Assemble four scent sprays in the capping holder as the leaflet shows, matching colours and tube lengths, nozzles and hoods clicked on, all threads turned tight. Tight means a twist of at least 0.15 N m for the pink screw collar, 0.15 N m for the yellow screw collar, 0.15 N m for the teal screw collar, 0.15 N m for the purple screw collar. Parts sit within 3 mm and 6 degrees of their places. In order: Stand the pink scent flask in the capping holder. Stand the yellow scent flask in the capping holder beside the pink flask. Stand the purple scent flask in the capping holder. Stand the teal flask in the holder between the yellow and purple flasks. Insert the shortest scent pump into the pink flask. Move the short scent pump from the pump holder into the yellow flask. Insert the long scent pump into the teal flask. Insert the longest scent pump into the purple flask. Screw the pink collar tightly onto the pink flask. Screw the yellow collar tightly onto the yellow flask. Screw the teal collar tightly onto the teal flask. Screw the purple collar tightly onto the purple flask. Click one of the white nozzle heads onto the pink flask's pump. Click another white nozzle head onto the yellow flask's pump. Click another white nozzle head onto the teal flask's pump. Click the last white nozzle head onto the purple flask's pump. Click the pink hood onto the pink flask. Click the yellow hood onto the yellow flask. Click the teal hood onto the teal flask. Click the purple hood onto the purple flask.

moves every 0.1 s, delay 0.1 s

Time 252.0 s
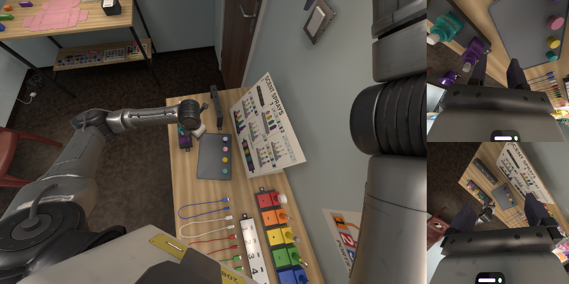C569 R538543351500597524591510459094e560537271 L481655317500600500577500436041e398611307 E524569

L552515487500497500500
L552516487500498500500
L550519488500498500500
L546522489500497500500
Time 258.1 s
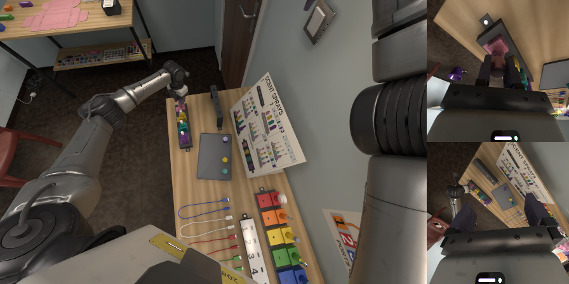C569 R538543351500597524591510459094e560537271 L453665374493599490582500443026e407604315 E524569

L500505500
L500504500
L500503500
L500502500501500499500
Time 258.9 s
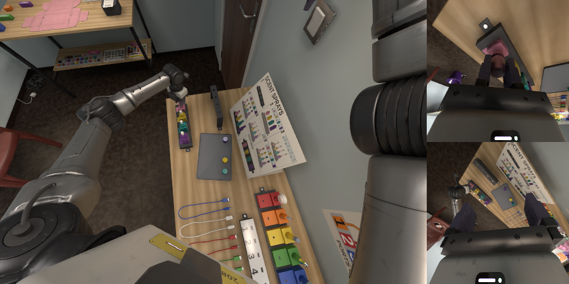C569 R538543351500597524591510459094e560537271 L453667374498600497582500443026e405606313 E524569

hold
hold
L500498499494500503500
L500494500489500506500
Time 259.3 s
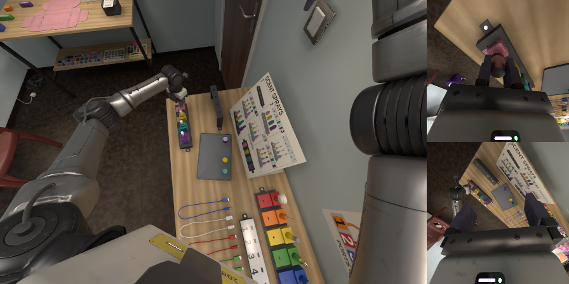C569 R538543351500597524591510459094e560537271 L453667374498600499582501443026e403606312 E524569

L502496502491500506500
L501501502496500504500
L499505500498500502500
L499504499
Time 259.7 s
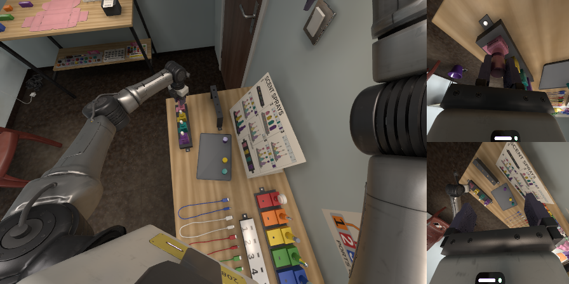C569 R538543351500597524591510459094e560537271 L453666374491599488582500443026e410605315 E524569

L501503500
L500502500502500499500
L499502499507500496500
L498502498511500492500
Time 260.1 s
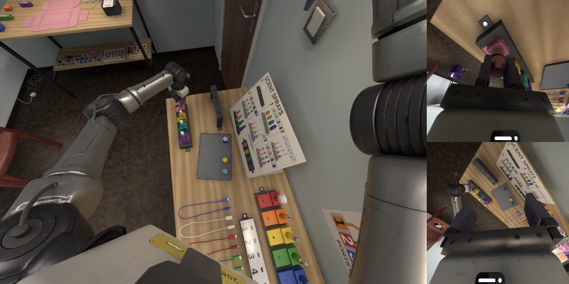C569 R538543351500597524591510459094e560537271 L453667374492599489582500443026e410605315 E524569

L498502498509500493500
hold
hold
L500503499
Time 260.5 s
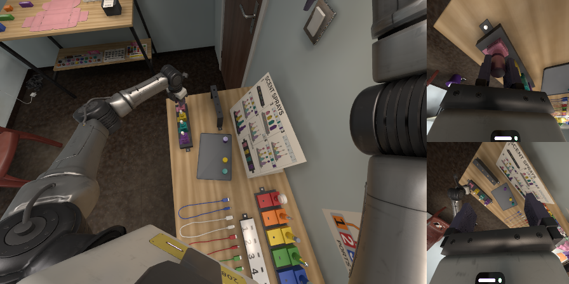C569 R538543351500597524591510459094e560537271 L453667374499600499582500443026e403606312 E524569

hold
L499502499499500501500
L499498499495500504500
L500494499490500507500
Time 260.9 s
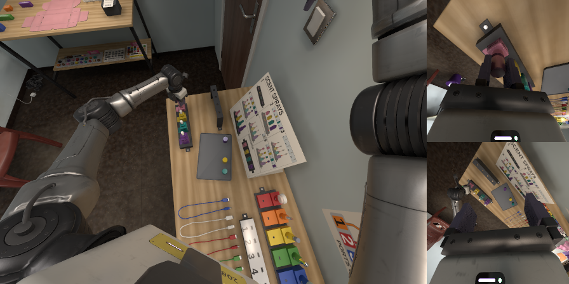C569 R538543351500597524591510459094e560537271 L453667374498600498582500443026e403606312 E524569

L501496500491500506500
L501501501495500503500
L499505500
L499504500
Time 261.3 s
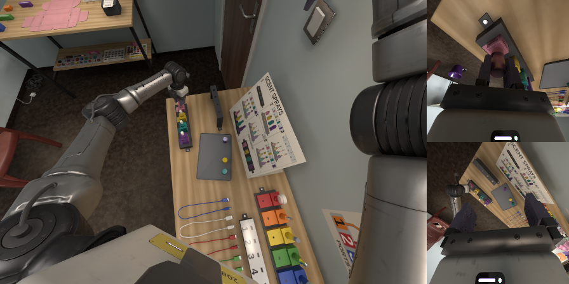C569 R538543351500597524591510459094e560537271 L453667374492599487582500443026e409605315 E524569

L500503500
L500504499501500500500
L499503498507500496500
L498501498511500492500e472500491
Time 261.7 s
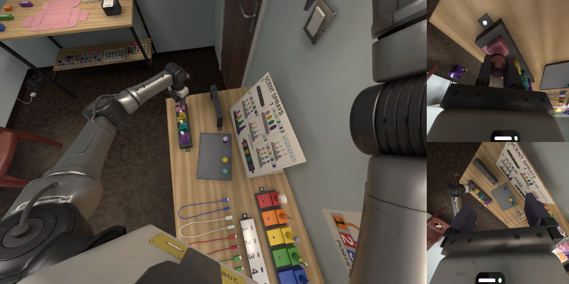C569 R538543351500597524591510459094e560537271 L453668374492599489582500443026e410606315 E524569

L498500498509500494500
hold
hold
hold
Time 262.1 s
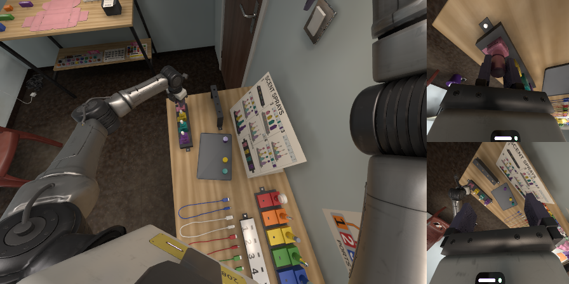C569 R538543351500597524591510459094e560537271 L453668373499600499582501443026e402606312 E524569

L499500500
L499501500500500499500
L500504500501500499500
L500507500501500499500
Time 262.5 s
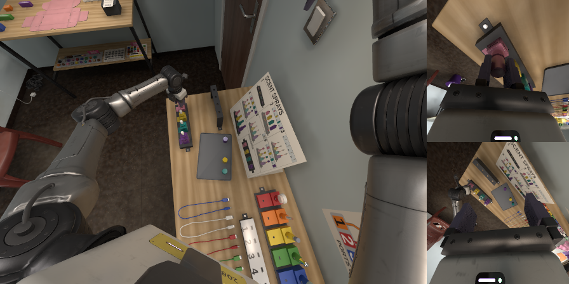C569 R538543351500597524591510459094e560537271 L453668373500600499582500443026e402606312 E524569

L500508499501500499500
L500509499
L500509499
hold
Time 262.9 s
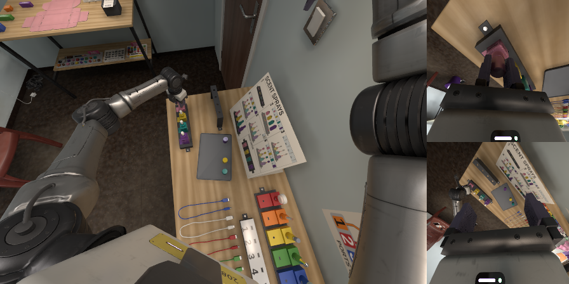C569 R538543351500597524591510459094e560537271 L453669374501600501582500443026e402607311 E524569

L499504498
L499499498
L499498498
hold
